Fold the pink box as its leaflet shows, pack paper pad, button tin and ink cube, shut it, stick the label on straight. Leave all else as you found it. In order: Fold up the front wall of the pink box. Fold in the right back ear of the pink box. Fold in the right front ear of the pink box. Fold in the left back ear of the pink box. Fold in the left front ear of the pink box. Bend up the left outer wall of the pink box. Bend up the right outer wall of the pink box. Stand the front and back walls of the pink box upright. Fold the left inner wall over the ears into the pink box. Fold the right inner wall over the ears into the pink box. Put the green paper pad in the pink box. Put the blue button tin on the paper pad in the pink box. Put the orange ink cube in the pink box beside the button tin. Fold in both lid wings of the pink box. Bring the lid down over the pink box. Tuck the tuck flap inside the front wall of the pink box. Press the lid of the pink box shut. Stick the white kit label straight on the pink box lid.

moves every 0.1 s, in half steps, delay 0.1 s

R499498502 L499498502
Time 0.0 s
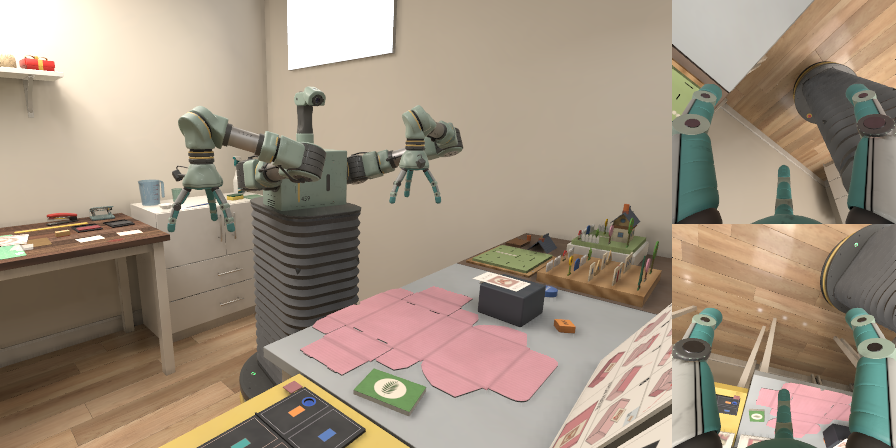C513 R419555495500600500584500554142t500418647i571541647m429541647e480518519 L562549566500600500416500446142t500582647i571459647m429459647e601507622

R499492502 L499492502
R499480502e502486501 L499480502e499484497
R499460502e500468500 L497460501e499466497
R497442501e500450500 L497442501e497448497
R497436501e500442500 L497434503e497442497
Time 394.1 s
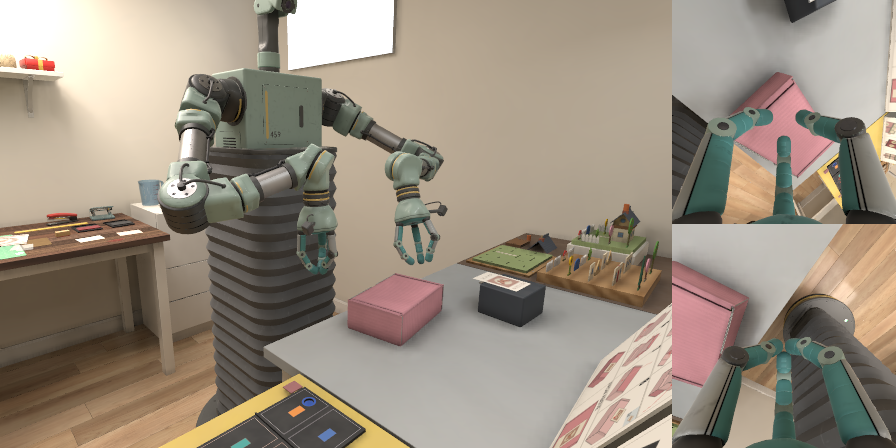C513 R491576472504600499424504564005t500490647i509505647m491505647e427534443 L557575493524588458565453440031t500524646i521488646m479488647e572522582

L598504589459502429500
L597522570455502436500
L594538552451502441500
L592552534451502447500
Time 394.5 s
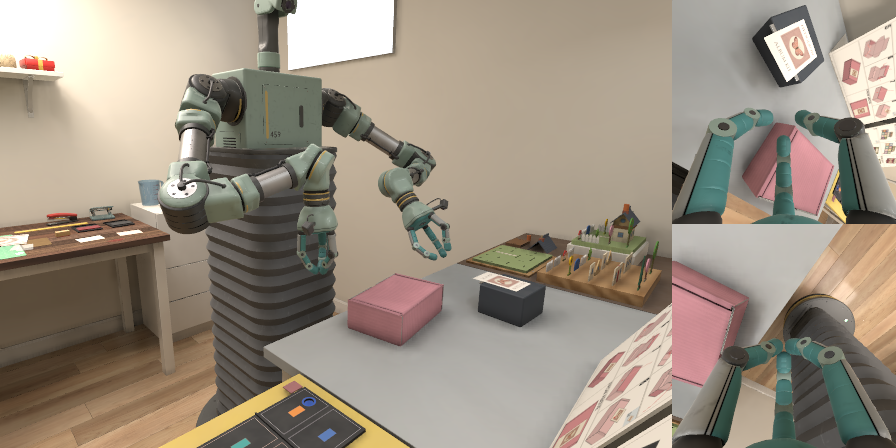C513 R491576472504600499424504564005t500490647i509505647m491505647e427534443 L572576504549566443545425452030t500523646i520489646m480488647e571526599

L591562519453502452500
L577564497466502465500
L563562477478502478500
L540542471
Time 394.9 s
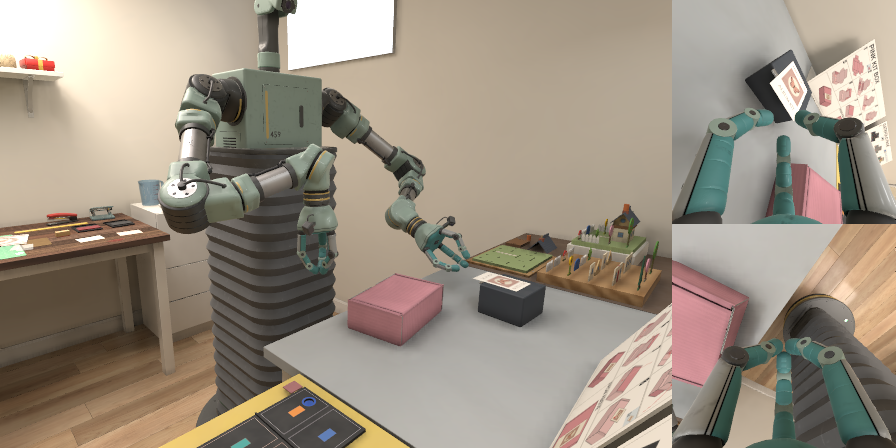C513 R491576472504600499424504564005t500490647i509505647m491505647e427534443 L587586505561537430524407473030t500523646i520489646m480488647e564534609

L522524480
hold
L501498498500500500500
hold
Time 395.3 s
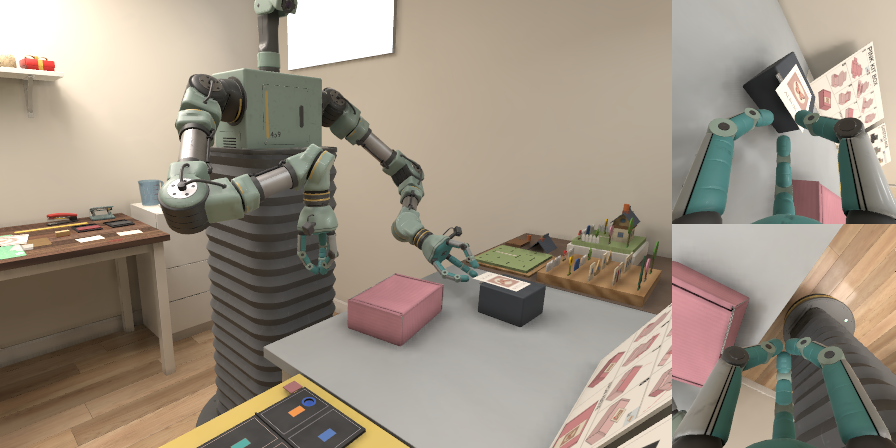C513 R491576472504600499424504564005t500490647i509505647m491505647e427534443 L590589503562534429522406474030t500523646i520489646m480488647e563536606

hold
L511498487
L522500474
L530498464
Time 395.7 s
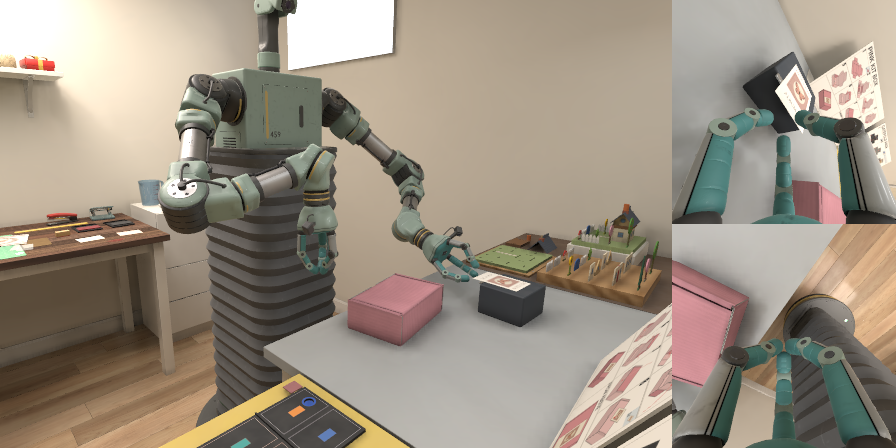C513 R491576472504600499424504564005t500490647i509505647m491505647e427534443 L592589501562534429522406474030t500523646i520489646m480488647e564536605

L530498464
L522496474
Le507494479
hold
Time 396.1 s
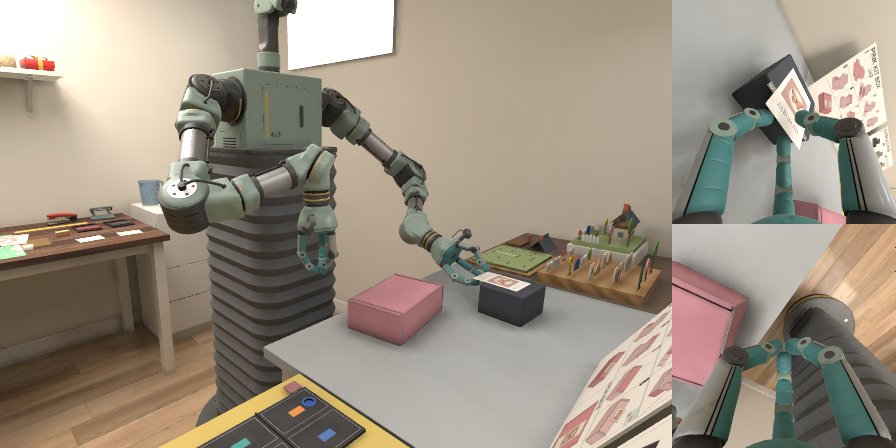C513 R491576472504600499424504564005t500490647i509505647m491505647e427534443 L595589497562534429523406474030t500523646i520489646m480488647e564536601

hold
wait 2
Lt500497500i497502500m503503500
Lt500496500i496502500m504503500
Lt500496500i496502500m504503500
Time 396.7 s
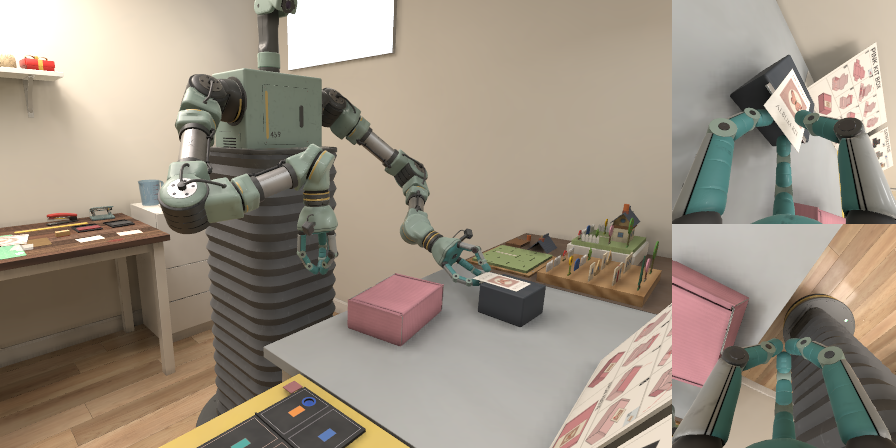C513 R491576472504600499424504564005t500490647i509505647m491505647e427534443 L596589496562534429523406474029t500522646i519489646m481488647e565535600

Lt500496500i496502500m505503500
Lt500496500i496502500m505503500
Lt500496500i496502500m505503500
Lt500496501i496502500m505503500
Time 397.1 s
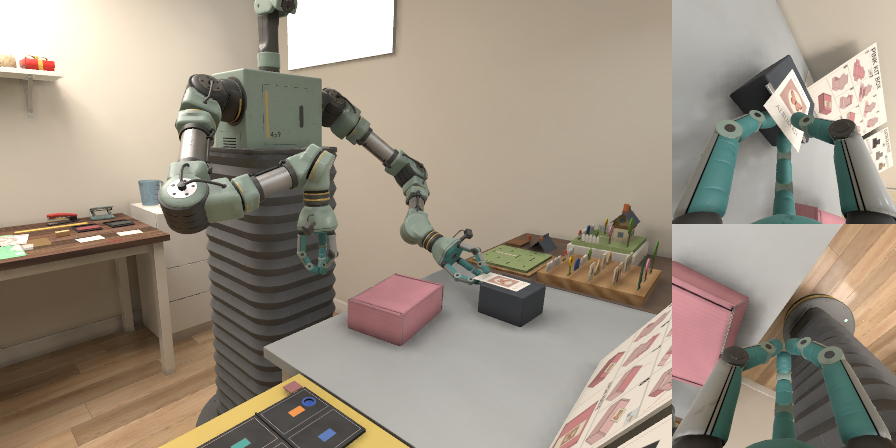C513 R491576472504600499424504564005t500490647i509505647m491505647e427534443 L596589496562534429523406474017t500517646i515492647m486492647e565535600

Lt500496501i496502500m505503500
Lt500495500i496503500m505503500
Lt500494500i496503500m505503500
Lt500494500i495503500m505503500
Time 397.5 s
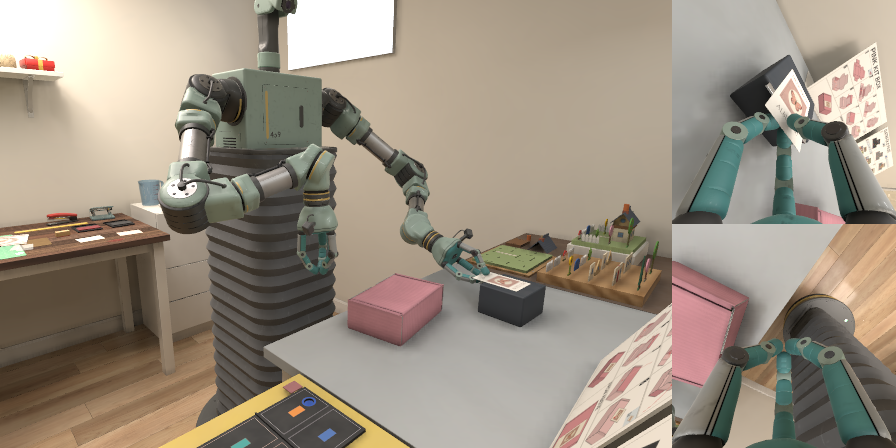C513 R491576472504600499424504564005t500490647i509505647m491505647e427534443 L596589496562534429523406474006t500512647i510494647m492495647e565535600

Lt500500499i495503500
Lt500497499i498501499m503503498
Lt500487493i486508490m515509489
Lt500477487i476514480m526515478
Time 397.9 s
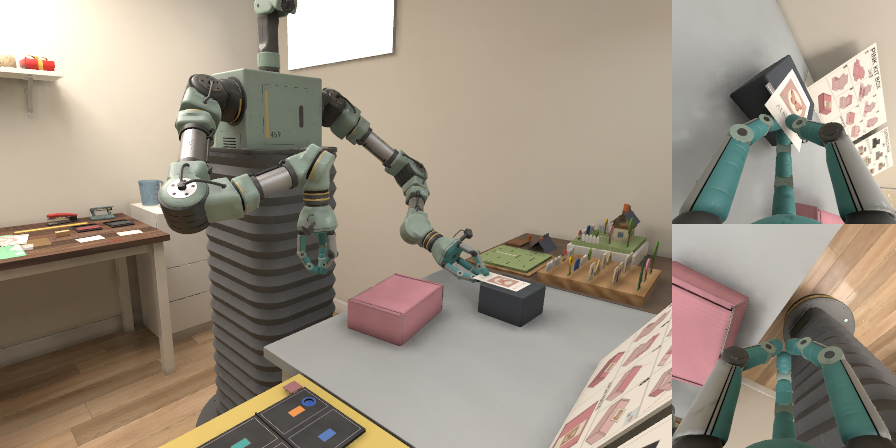C513 R491576472504600499424504564005t500490647i509505647m491505647e427534443 L596589496562534429523406474002t500511647i507496648m494496648e565535600

Lt500472481i470517472m532519469
Lm531518471
hold
Li471517474
